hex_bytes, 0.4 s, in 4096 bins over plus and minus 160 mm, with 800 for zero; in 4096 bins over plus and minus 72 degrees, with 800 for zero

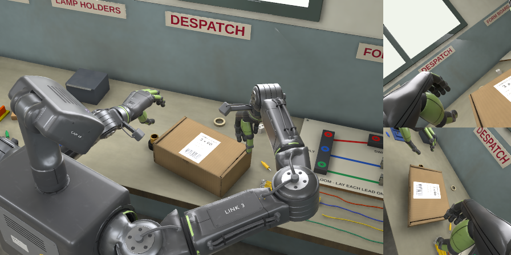R 146 929 1033, 3 99 -15, -24 15 96, 44, tips 15 17 125, 21 76 126, 4 77 126, -12 77 122, -27 79 109. L -113 947 1197, 38 76 52, -45 64 -62, 44, tips 15 -17 125, 21 -76 126, 4 -76 125, -12 -77 122, -27 -79 109. Base. Camera 1114, 0 64 76, 100 0 0

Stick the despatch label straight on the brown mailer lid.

done
